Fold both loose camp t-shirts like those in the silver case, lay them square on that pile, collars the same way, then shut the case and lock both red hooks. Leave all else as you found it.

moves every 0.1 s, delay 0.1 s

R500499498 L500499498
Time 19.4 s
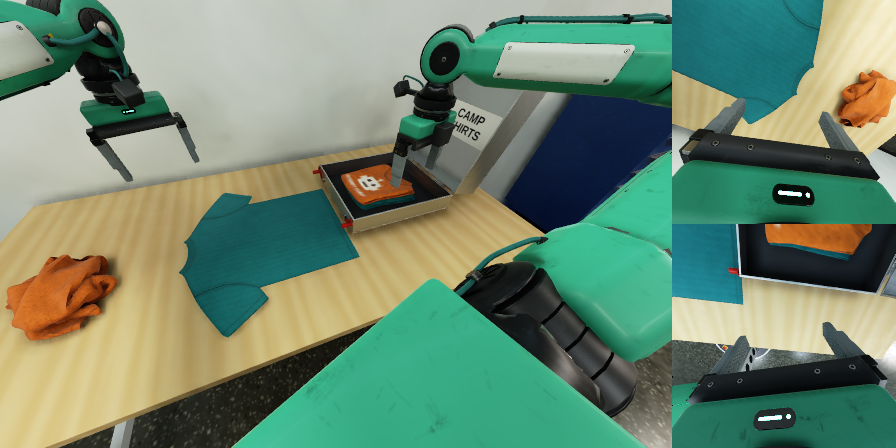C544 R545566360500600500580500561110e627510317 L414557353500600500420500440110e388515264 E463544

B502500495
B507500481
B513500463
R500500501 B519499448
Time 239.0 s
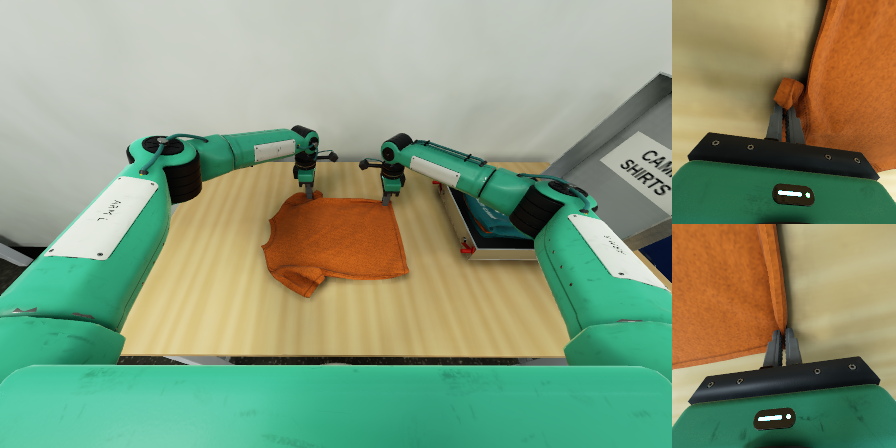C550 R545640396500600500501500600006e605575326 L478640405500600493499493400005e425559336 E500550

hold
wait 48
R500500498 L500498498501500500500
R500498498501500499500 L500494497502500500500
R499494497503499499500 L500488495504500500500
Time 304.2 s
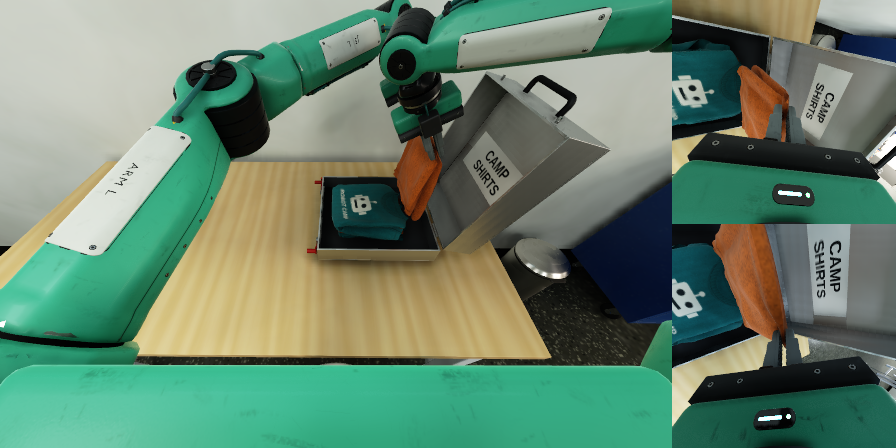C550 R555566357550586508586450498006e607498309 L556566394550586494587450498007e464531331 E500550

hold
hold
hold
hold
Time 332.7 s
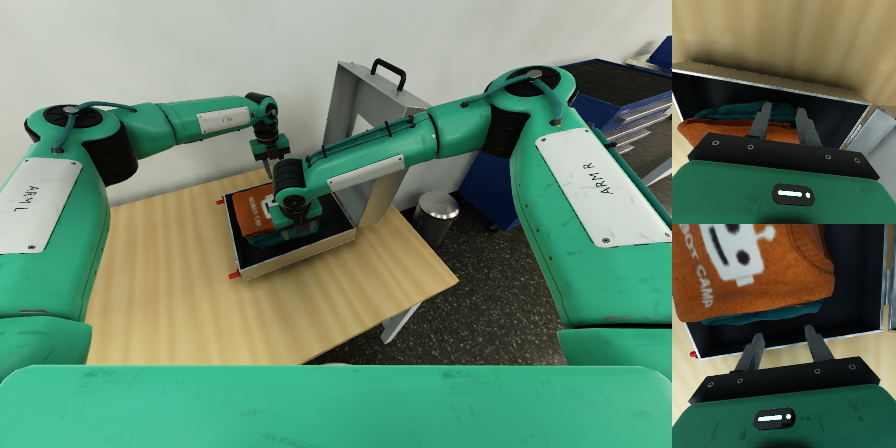C550 R476619344490597522591500542054e569533335 L452619407502600495591500541037e406544330 E500550

R503504500 L500504499
R503504501 L500504499
R503505501 L500504499
R503505500 L500504498501500500500
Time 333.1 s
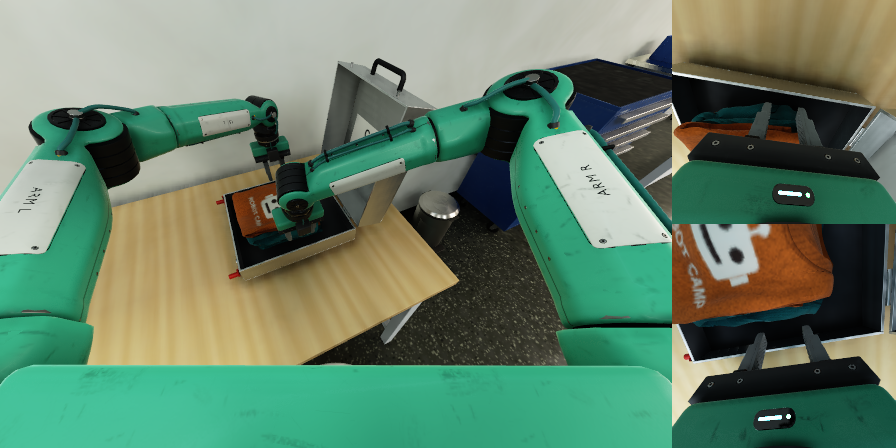C550 R477621345490597522591500542053e570534335 L452621407502600495591500541037e406545330 E500550

R503504500500500500491 L500504498
R503504500 L500504499
R503505500 L500504499
R502505500 L501504499
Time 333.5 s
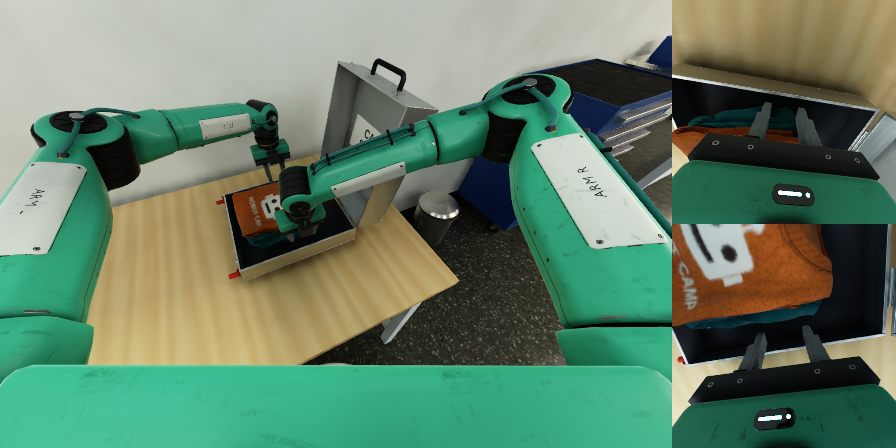C550 R478623345490597522591500542053e571536335 L451623407502600496591500541037e406546330 E500550

R502504500 L501504499
R502504500 L500504499
R502505500 L500504498
R502505500 L500504498
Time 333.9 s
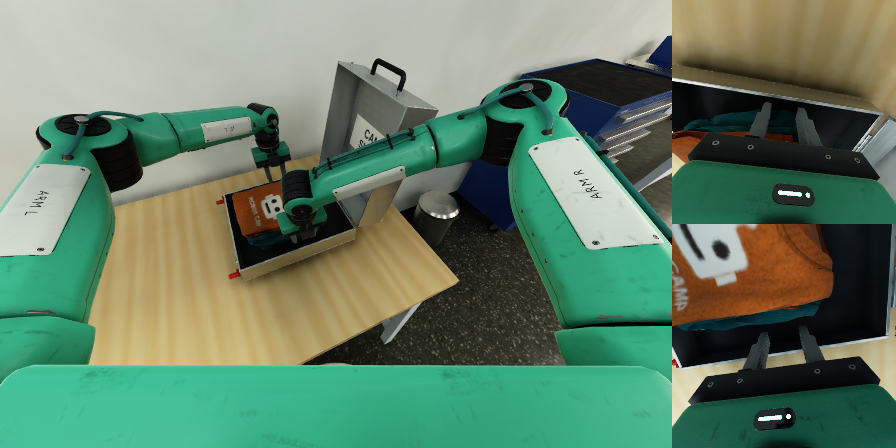C550 R479625346490597522591500542044e571537335 L451625407502600495591500541037e406547330 E500550

R501505500e498501500 L501505499
R501505500e497501500 L501505499
R501505499e498505501 L501505499
R501504499 L500504499
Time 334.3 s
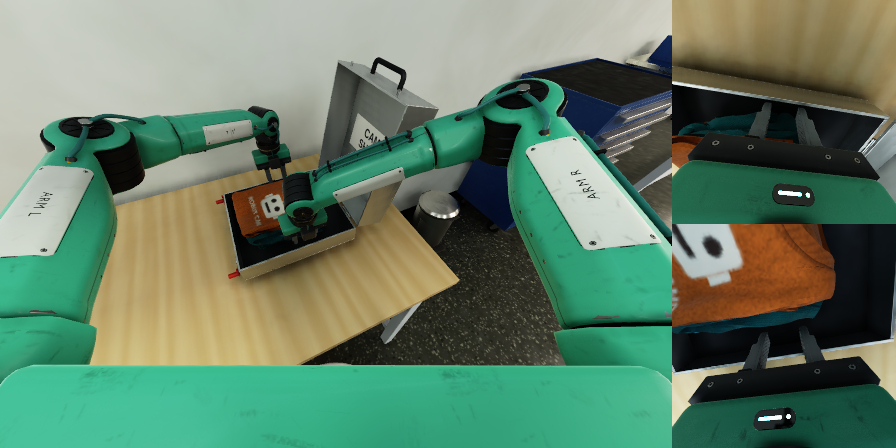C550 R479628346490597522591500542044e570537335 L451627407502600495591500541037e406548330 E500550

R501505499 L500504498
R501505500 L500504498
R501505500 L500504499
R501505500 L501505499
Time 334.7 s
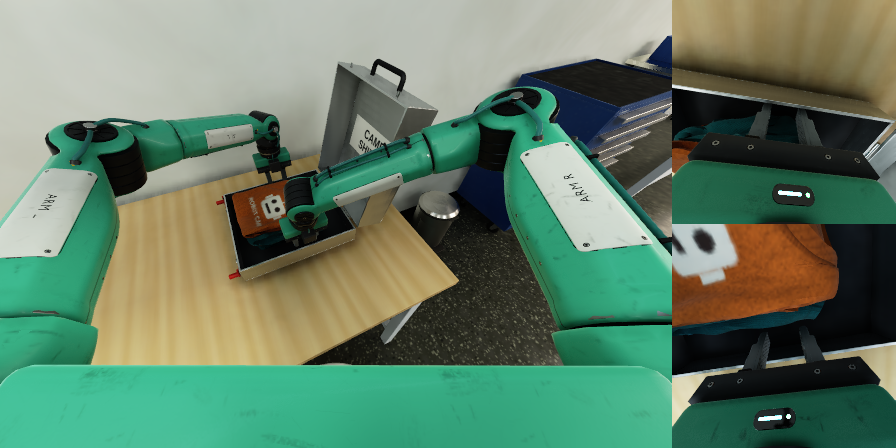C550 R479631346490597522591500542044e570540336 L451630407502600495591500541037e406550330 E500550

R501505499 L501505499
R501505499 L501505498
R501505500 L500505498
R501505500 L500504499
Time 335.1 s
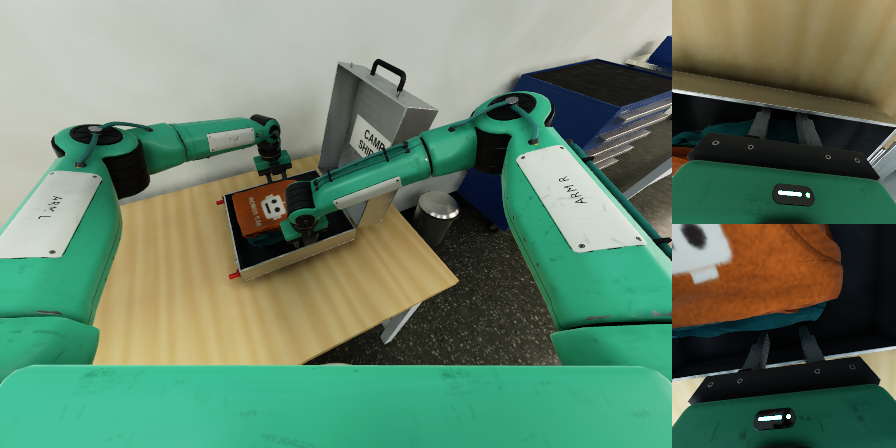C550 R479633346490597522591500542044e570542336 L451633407502600495591500541037e406551331 E500550

R501505500 L501504499
R501505499 L501504498
R500504499 L501504498
hold
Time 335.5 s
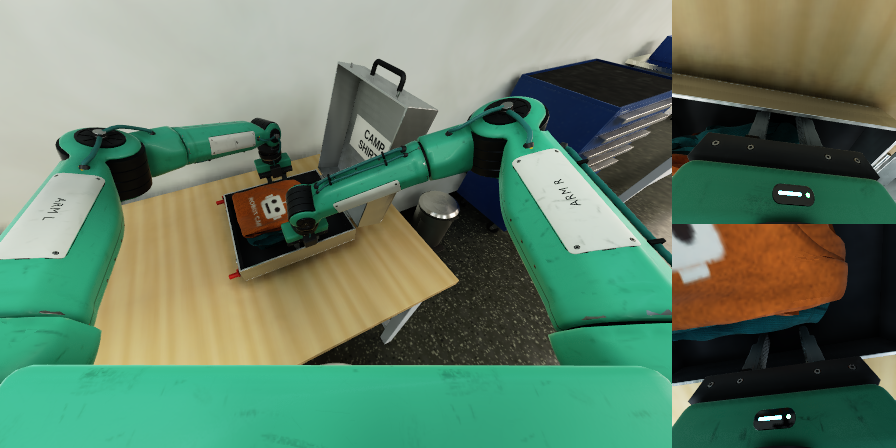C550 R479636347490597522591500542044e570543336 L451636407502600495591500541037e407553331 E500550

hold
hold
R501499500
L501498497498500499500
R500498502501501500500 L502498496497500498500
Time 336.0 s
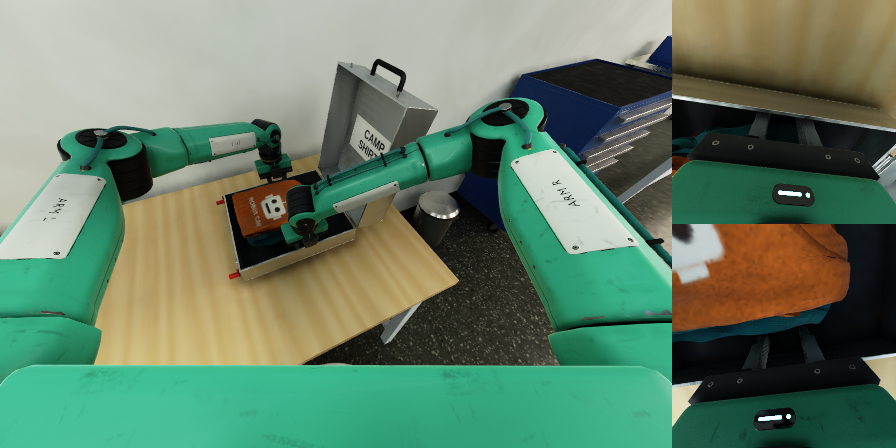C550 R479636347490597522591500542044e569544336 L451636407502600495591500541037e407553331 E500550

R499498503503501501500 L503498494495500498500
R498497504504500502500 L504498493494499497500
R499497505504499502500 L504497492493500497500
R498496505505500502500 L504496492493500497500
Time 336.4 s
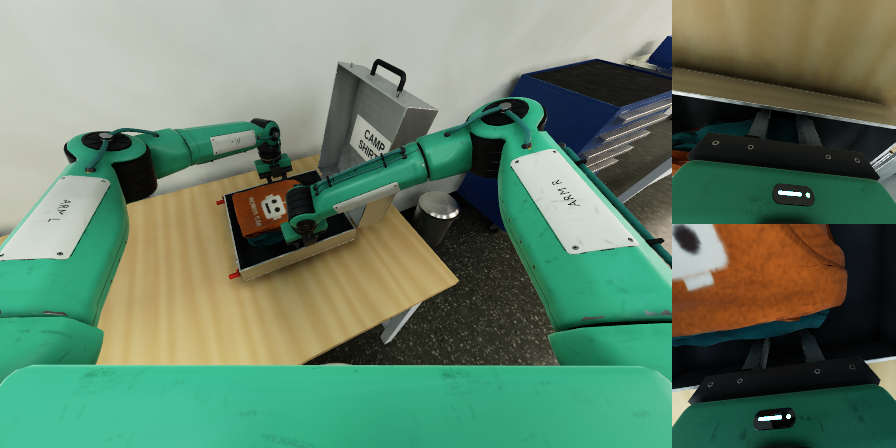C550 R478635349488596526591500541044e569544336 L452636404506599487591499542037e408554331 E500550

R498496505506500502500e500497500 L503495493492500497500
R498495504506500503497e501497500 L503494493492500496500
R498494505506500503500e500496499 L504494493492500496500
R499494505505500502500e500497499 L504495493493500497500
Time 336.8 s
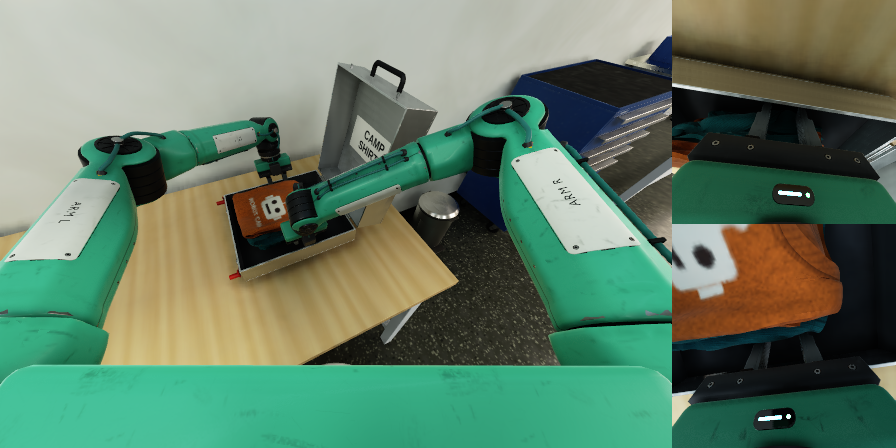C550 R477634351485593533591500541041e569543336 L453634402511596476591500542037e411557332 E500550

R499494504505500502500e502501500 L503495493493500497500
R498494505505500502500e502502501 L502493493494500497500
R498496504504500502500e499500500 L503495492494500498500
R498496506504500502503e500501500 L505496491495500498500
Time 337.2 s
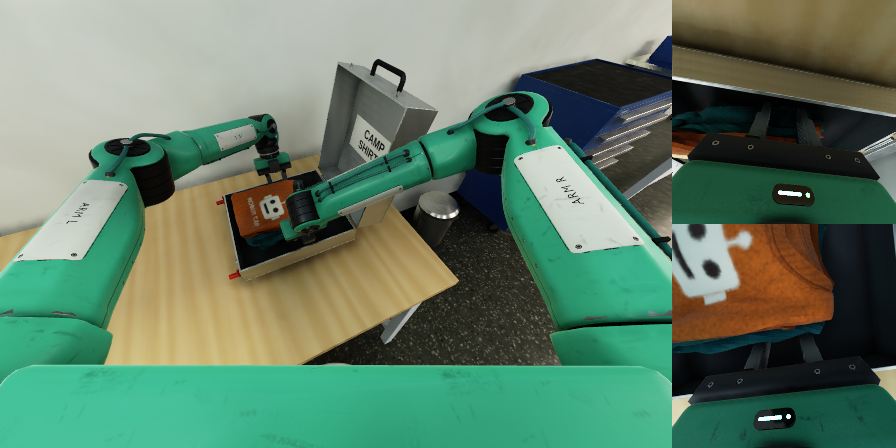C550 R476633353482590539591500541041e570542336 L454632400515593467591500542037e413558332 E500550

R501499499500500500500 L501500499502500500500
R501499500499500499500 L500501499503501501500
hold
L501499498
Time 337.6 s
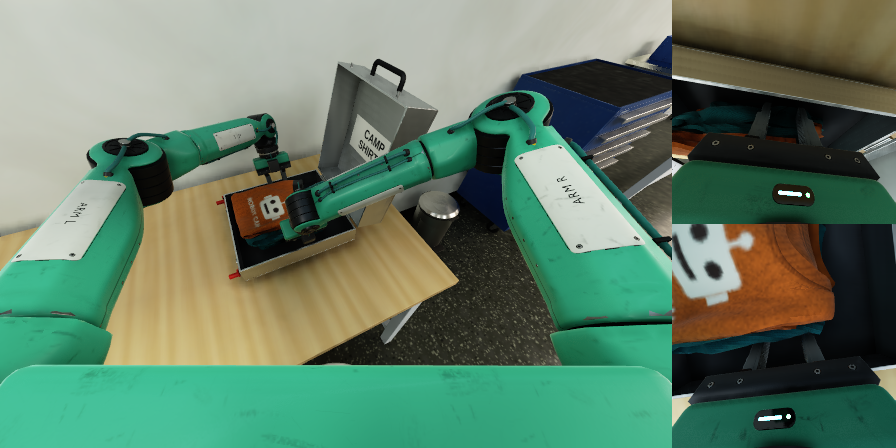C550 R476632353482590539591500542044e570541336 L454632400516594468590499543037e412558332 E500550

hold
hold
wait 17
L500498498
R501498499 L501497498499501500500
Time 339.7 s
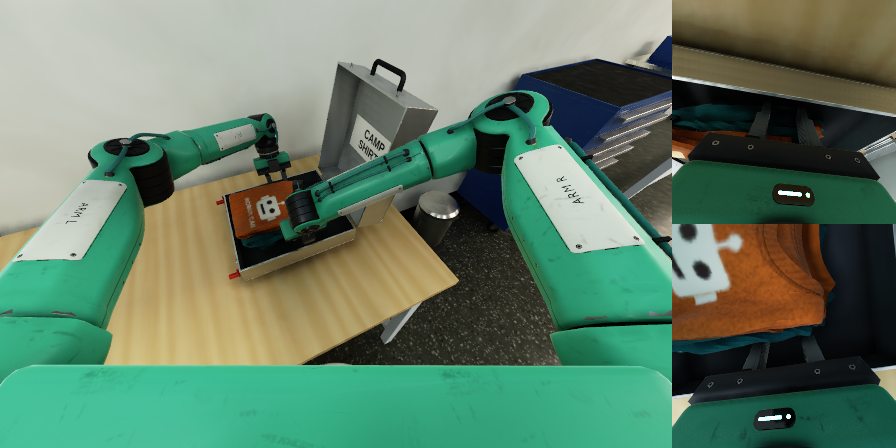C550 R476632353482590539591500542044e569541336 L454632400516593468591499542037e413558332 E500550

R501496500501500501500 L501495498498501500500
R500494500 L502494497497501499500
R500494501502501501500 L501493496497501499500
R499493501502501501500 L501494496496501499500
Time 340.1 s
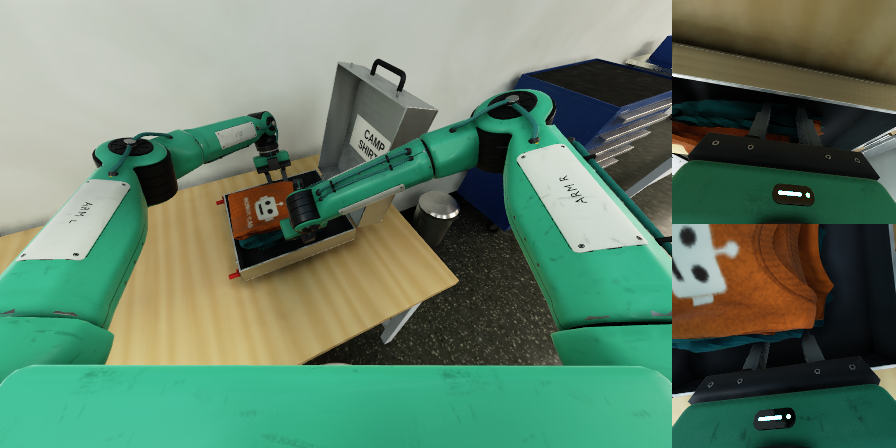C550 R476631353482590540591500542044e570541336 L454630400516592465591500541037e414558333 E500550

R499493502502500501497 L501494496496500499500
R500493501502500501490 L502494496497500499500
R500494501503500502500 L502493496497500498500
R500494501503500501510 L502493496497500498500
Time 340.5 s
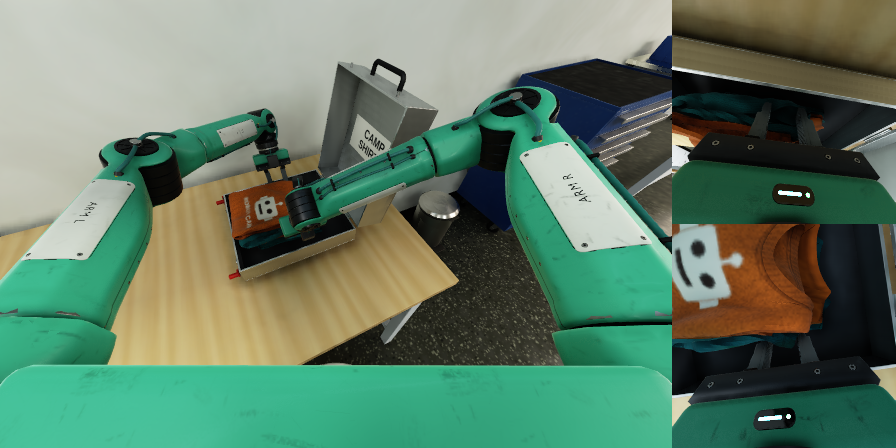C550 R476628354481588542591500541034e570540336 L454628399517590461591500541037e416558333 E500550

R500495502502500501500 L502495495497500499500
R499496503 L502496494497500499500
R499497502501500501500 L502497494
R499498501 L502498495498500499500
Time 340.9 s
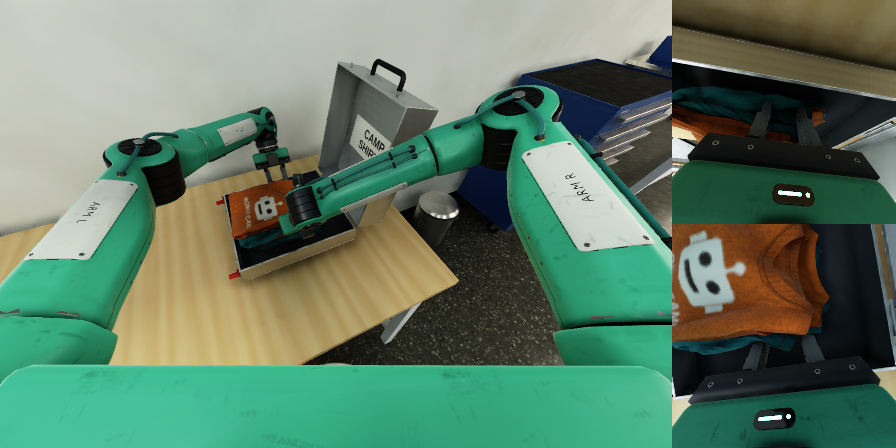C550 R475627355479587545591501541044e571540336 L455627398519588457591500541037e417559334 E500550

R500498500501500500500
hold
hold
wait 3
L500498497
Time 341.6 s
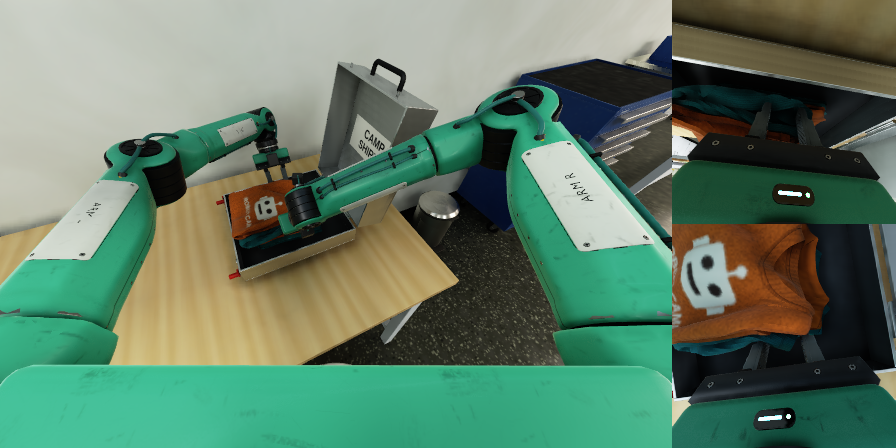C550 R475626355479587545591500541044e571539336 L455626397520587455591500541037e418559334 E500550

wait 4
L501499498
hold
R501499500
R502499500 L503499499
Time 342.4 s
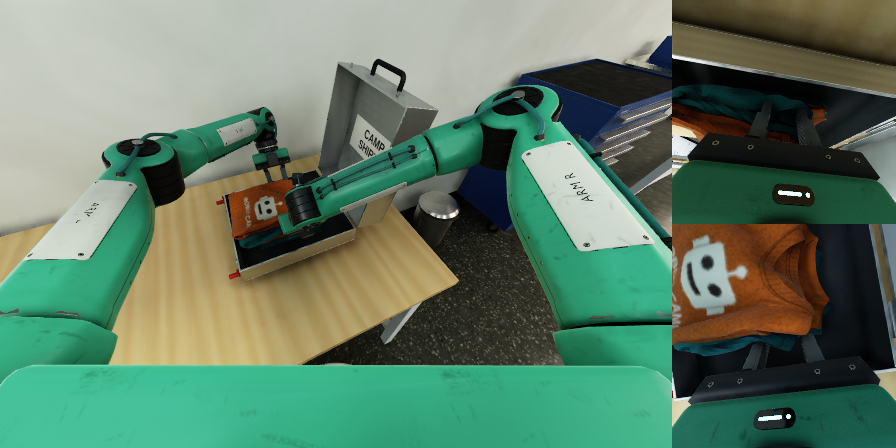C550 R475626355479587545591500541044e571539336 L455626397520587455591500541037e417559333 E500550

R504499501 L504499500
R505500501500500500497 L506499500
R506500502500500500509 L506499500
R506499502 L506499500
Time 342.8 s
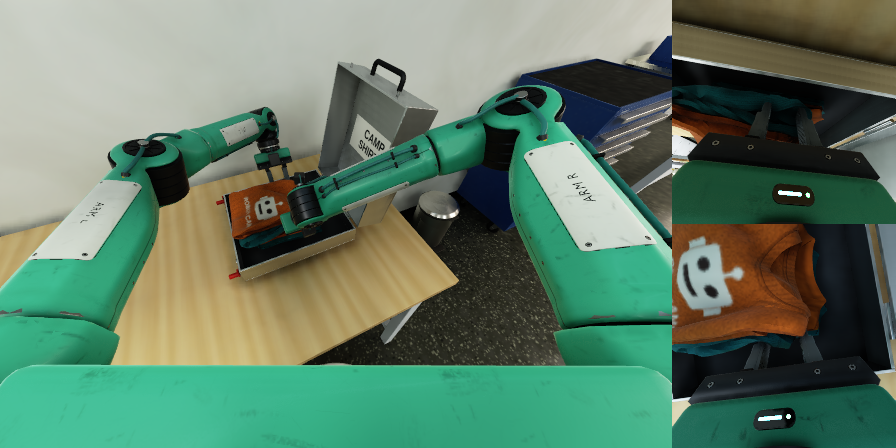C550 R476627356479587545591500541042e572539336 L457626398520587455591500541037e419559334 E500550

R506499502 L506499500
R505499501 L506499500501500501500
R505499501 L505499500
R504499501 L504498499
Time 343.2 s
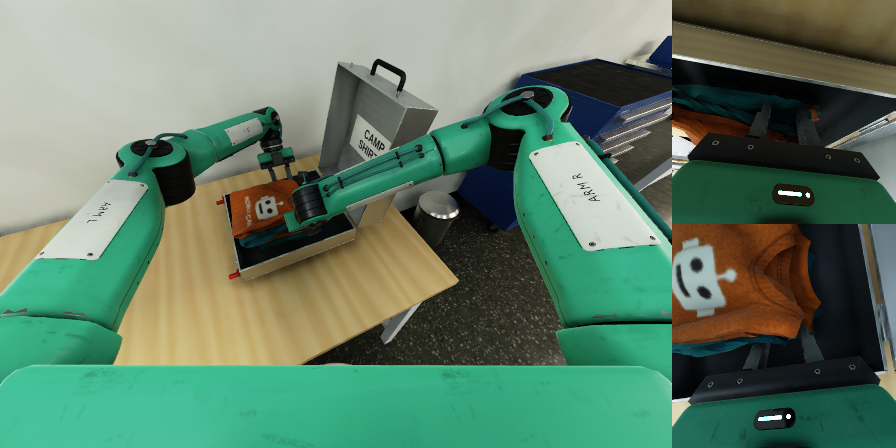C550 R478627357479587545591500541043e574540335 L459627398519588456591501541037e422560334 E500550

Re500498500
L501499498
hold
hold
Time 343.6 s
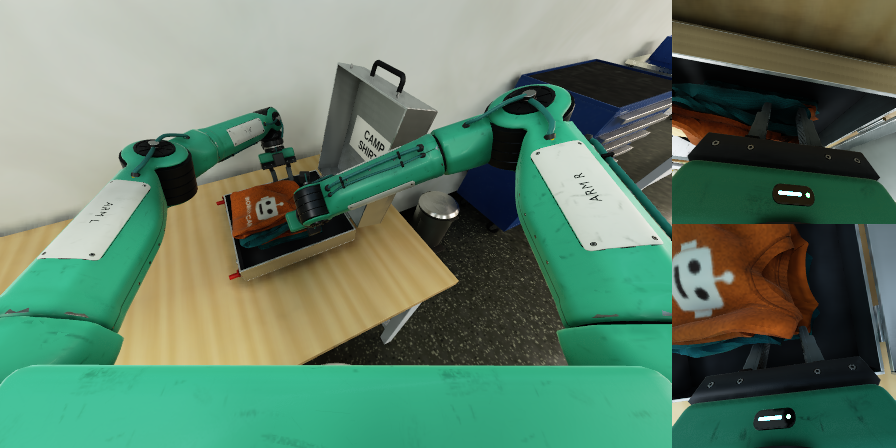C550 R479627358479587545591500541043e574539335 L459627399519588456591501541037e423560335 E500550

hold
hold
R502500496 L500497500501499500500
R503500494 L499495503
R504500491 L497492505502500500500
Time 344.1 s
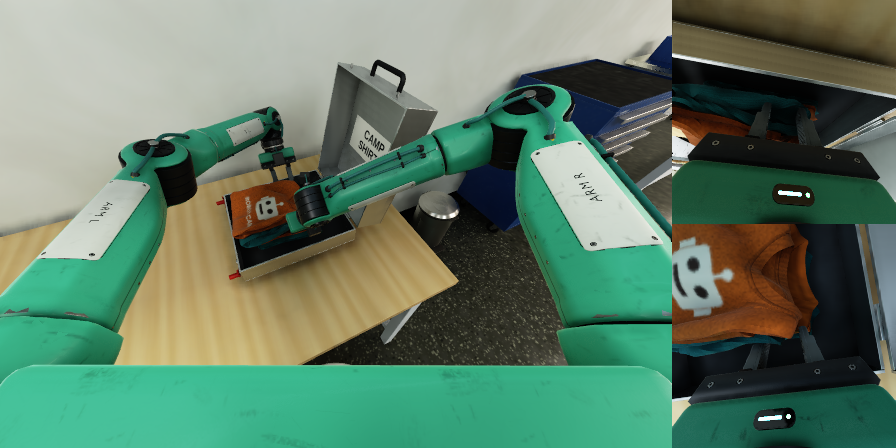C550 R479627357479587545591500541043e575539335 L459627399520588457591500542037e422560335 E500550

R505499488499500499497 L496490507503500501495
R505495485497500498500 L494487509506499502500
R505490483496500498494 L494484508508500503497
R503485483495500498500 L492482507509500504500
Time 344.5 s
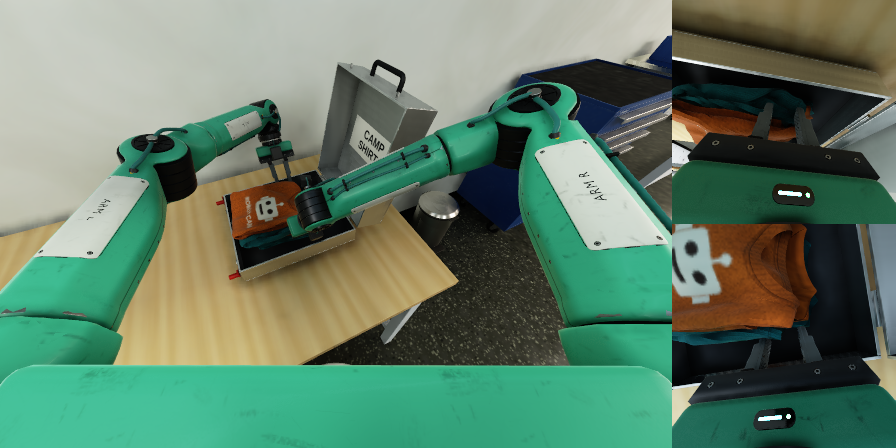C550 R481626352481588543591500541036e575538335 L457622403518591462591499542029e423557335 E500550

R501481486495500498496e499484497 L494482505509500504500
R499481491495500498500e498484497 L494482502508500504500
R496483494495500498497e496489498 L495484498507500503496
R494484496495500497500e492492499 L494485496506500502500
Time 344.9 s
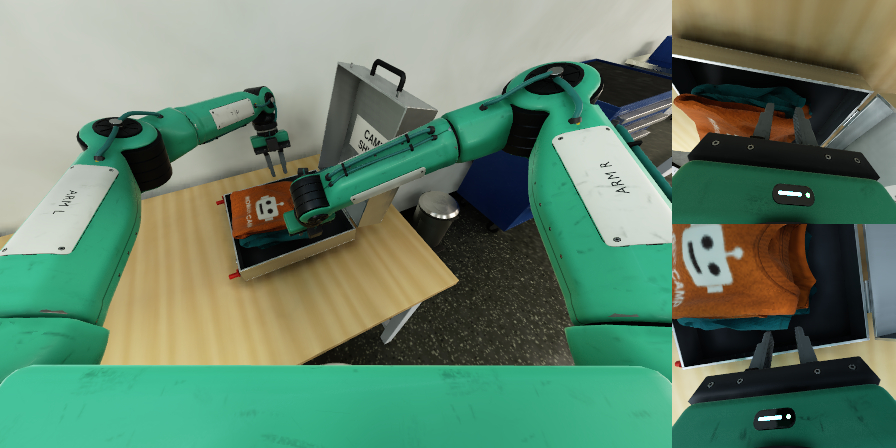C550 R481619348483592537591500541029e576532334 L454615405513596473591500542025e416550333 E500550

R492484496496500496496e490493500 L493485495506500501497
R491483495496500496500e488494500 L492485494506499500500
R490483494496500496496e485492499 L491484493506499499497
R488483494497501495500 L489485492505500499500
